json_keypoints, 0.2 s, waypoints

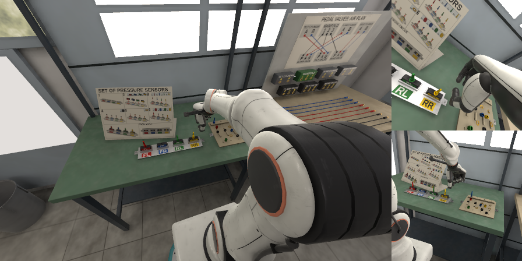R 573 -61 959, 6 0 -100, 100 -6 6, 8, tips 24 45 154, 25 88 157, 9 61 105, -14 57 94, -31 56 85. Base. Camera 18 132 1492, 69 -21 -70, -30 -95 0
{"arm": {"points": [566.6, -60.8, 1078.8, 559.4, -60.3, 958.2, 587.5, -62.0, 959.8], "thumb": [24.1, 45.5, 154.3], "index": [24.7, 88.5, 156.8], "middle": [8.9, 61.4, 105.1], "ring": [-14.2, 57.4, 94.1], "little": [-30.6, 55.6, 84.6]}, "base": [0.0, 0.0, 0.000]}

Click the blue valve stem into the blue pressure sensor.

{"arm": {"points": [595.5, -105.6, 1071.2, 587.0, -105.2, 950.7, 614.5, -106.8, 951.9], "thumb": [24.1, 45.6, 154.3], "index": [24.3, 87.9, 156.7], "middle": [8.6, 61.5, 105.5], "little": [-29.7, 55.4, 83.9]}, "base": [0.1, 0.1, 0.001]}
